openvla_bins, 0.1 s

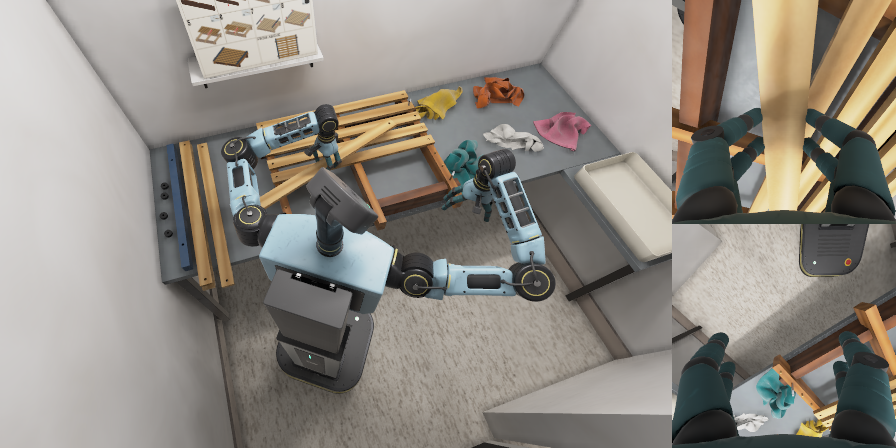R 409 -51 1090, -2 47 88, -95 -28 13, 112, tips 19 -66 131, 19 66 131, -19 66 131, -19 -66 131. L -37 -232 1311, -3 48 88, -64 -69 35, 38, tips 18 27 130, 19 -27 131, -19 -28 131, -19 27 131. Base. Camera 1245, 2 -47 -88

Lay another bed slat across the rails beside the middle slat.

128 128 128 128 128 128 255 128 128 128 128 128 128 128 128 128 128 128 128 146 128 134 127 134 138 53 128 128 128 128 128 128 128 128 128 128 128 128 128 128 128
